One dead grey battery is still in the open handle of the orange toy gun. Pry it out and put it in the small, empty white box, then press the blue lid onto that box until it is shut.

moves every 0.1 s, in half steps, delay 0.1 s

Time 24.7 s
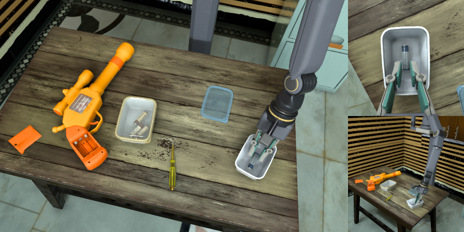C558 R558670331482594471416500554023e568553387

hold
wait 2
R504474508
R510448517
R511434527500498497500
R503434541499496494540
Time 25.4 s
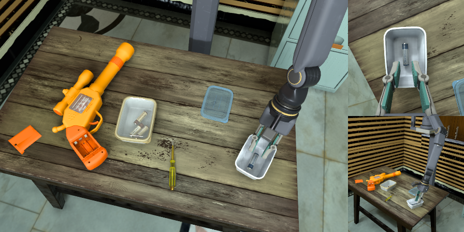C558 R560662333482594471416501554023e573540385

R485450560498490486540
R471468577495484479540e445428447
R468480588497482481540e442456457
R466490591500482486540e451482468
R460496592501484496540e476500486
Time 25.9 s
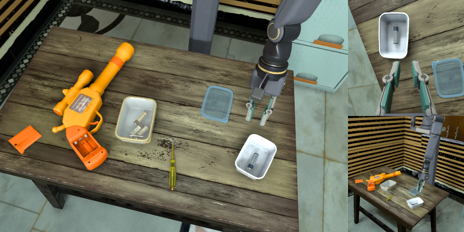C558 R554651353500594467411515542028e563524374

R460500592504486505540
R458506592506488512540
R458508588507488517540
R464508573507492517539
R473506557505494513500
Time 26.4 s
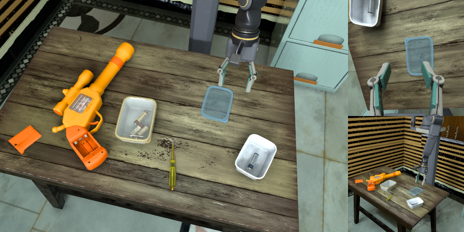C558 R543652378496595471405505531070e568529378

R485504531503496509500
hold
hold
hold
R494522484
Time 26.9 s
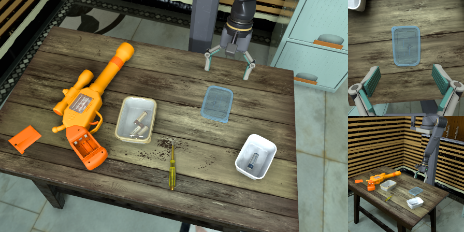C558 R540653383491596472404500529096e571531381

R488544468
R486558464500498500500
R487562466e476552500
R489558473e481550503
R494548481e484542506
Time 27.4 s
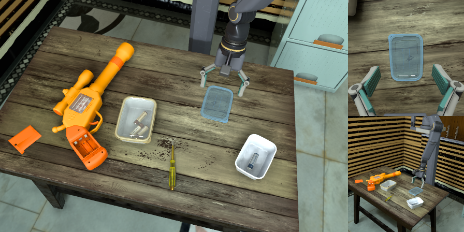C558 R537667375491596472404499528096e564543380

R496536488
R497524493
R500512497
hold
hold
